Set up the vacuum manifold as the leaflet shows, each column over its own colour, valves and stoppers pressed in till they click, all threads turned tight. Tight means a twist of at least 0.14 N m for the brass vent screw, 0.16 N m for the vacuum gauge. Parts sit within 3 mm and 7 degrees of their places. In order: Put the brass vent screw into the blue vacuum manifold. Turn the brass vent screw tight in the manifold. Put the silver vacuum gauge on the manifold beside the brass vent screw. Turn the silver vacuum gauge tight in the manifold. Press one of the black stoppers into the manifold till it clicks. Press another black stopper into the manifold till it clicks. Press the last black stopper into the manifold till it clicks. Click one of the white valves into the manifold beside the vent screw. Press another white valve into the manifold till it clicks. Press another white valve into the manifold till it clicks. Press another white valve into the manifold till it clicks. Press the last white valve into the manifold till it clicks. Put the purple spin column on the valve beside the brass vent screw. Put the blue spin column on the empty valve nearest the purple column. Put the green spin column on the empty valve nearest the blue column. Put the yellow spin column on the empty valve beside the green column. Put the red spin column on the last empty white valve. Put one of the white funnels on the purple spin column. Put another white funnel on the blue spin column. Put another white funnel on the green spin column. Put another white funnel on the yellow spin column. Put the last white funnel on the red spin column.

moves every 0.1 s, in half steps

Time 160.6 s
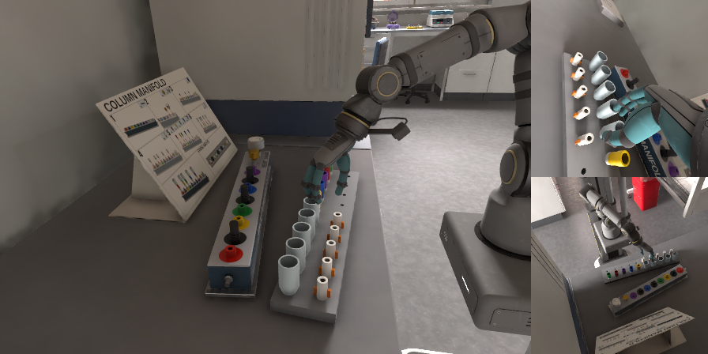C526 R525579400499600500410500457037t512515604i520564606m505564605e623512430

R531520512500506498500
R513514506
hold
hold
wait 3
R498500502
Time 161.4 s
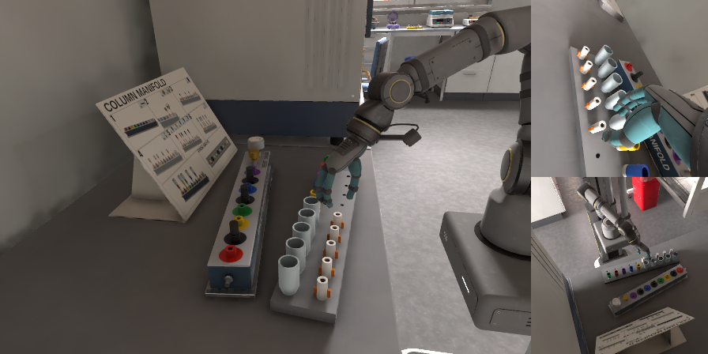C526 R531583402500600500408500460037t512515604i520564606m505564605e626512431

hold
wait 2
R498516500t500503500i500497500m500497500
R498534500t500505500i500494500m500495500
R500546500m500495500
R500546502t500504500i500494500m500495500
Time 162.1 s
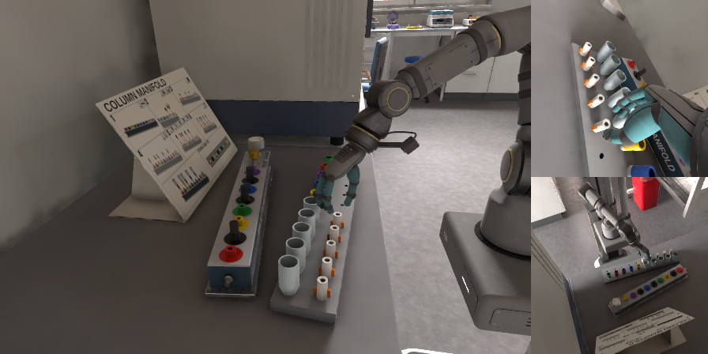C526 R530587402500600500408500460029t512518604i520559606m505560605e624512430

R500538502t500504500i500494500m500495500
R498526502i500494500m500495500
R500514500t500504500i500494500m500495500
R500506502t500504500i500494500m500495500
R500502500t500504500i500494500m500495500
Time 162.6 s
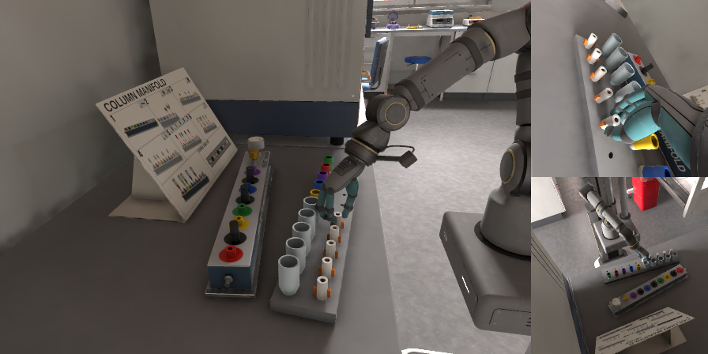C526 R531593402500600500408500460018t513523604i520552606m505554605e622512430

Rt500504500i500494500m500495500
Rt500504500i500493500m500495500
Rt500499500i500499499m500495500
Rm500495500
R500498502t501506499i499494498m500499499
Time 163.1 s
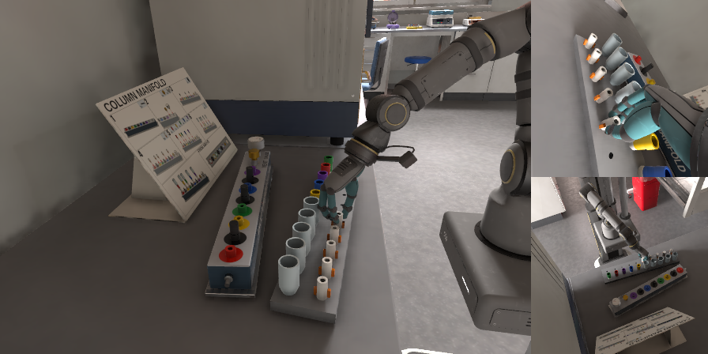C526 R530593402500600500408500460011t512523605i520547606m505546606e622512430

R500486502t501513497i499492498m500498498
R500470502t501514496
R498448502m500496498
R493428507500498500500t502511497i497493498
R483410520500496500500m499495497
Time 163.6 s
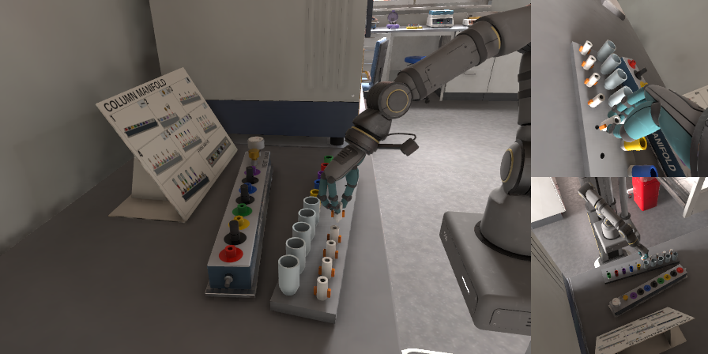C526 R530585402500600500408500460008t511527604i522546606m506548605e625512430

R469402534500494500500i497492497e499510522
R452412554500494500500
R438428570500492500500
R426450583500490500500t503512497m500496499
R420468588500488500500t503513496i498492497m500495498
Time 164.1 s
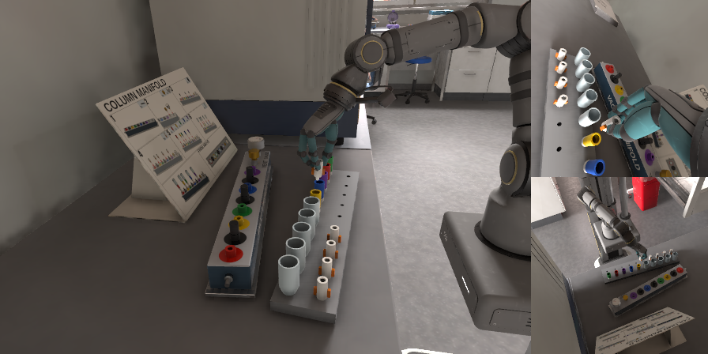C526 R522569412500600500410500456008t511526604i521545606m505547604e620514435

R417486592500488500500t504515496i498491497
R417500594500488500500t504515495m500494497
R417510594500488502500
R417518592500488502500i496490496
R417526590502490502500
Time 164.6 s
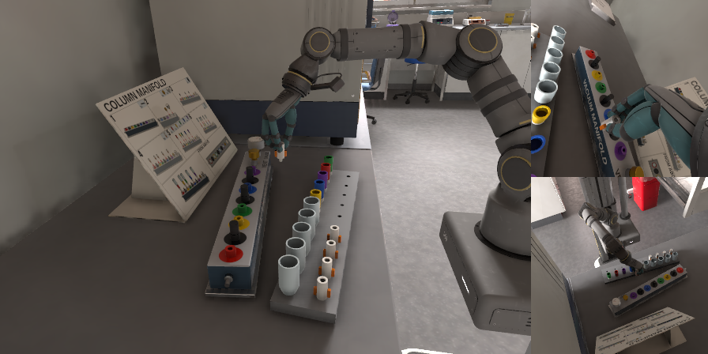C526 R504566432500600499415500447007t513527604i522546606m505547605e600527446

R422532586502490500500
R431534576502492500500
R445534563502494500500
R462530543502496500500
R478524525
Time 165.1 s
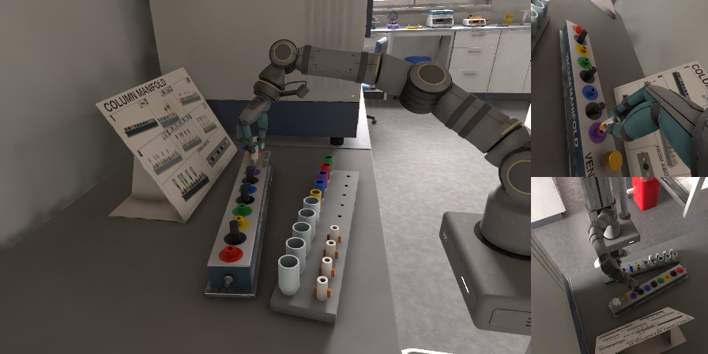C526 R488574449501600500419500441007t513527604i520546606m505547605e581543445

R490514513
R497504506500500502500t502510497i498491497m500496498
hold
R500498500
hold
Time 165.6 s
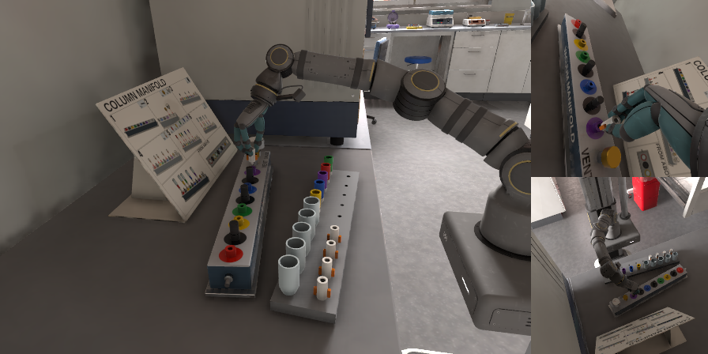C526 R487576450500600500419500441008t513526604i521546606m505547605e579545444

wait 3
R502498500
hold
hold
R500498500
hold
hold
R498500500496504497500
